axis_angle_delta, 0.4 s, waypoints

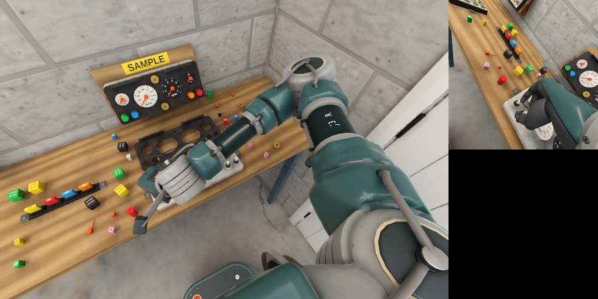R 383 39 70, 1 0 -100, 83 56 1, 11, tips 15 28 124, 15 65 126, 7 43 74, -10 40 66, -21 39 59. Base. Camera 118 -34 600, 52 -24 -82, -43 -90 0

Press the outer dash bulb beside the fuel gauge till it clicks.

position: -0.2 -0.4 -2.0; rotation: -0.45 0.89 0.11 0.9; index: 0.0 0.0 0.0; middle: 0.0 0.0 0.0; ring: 0.0 0.0 0.0; little: 0.1 0.0 0.0
base: 0.0 0.0 0.0
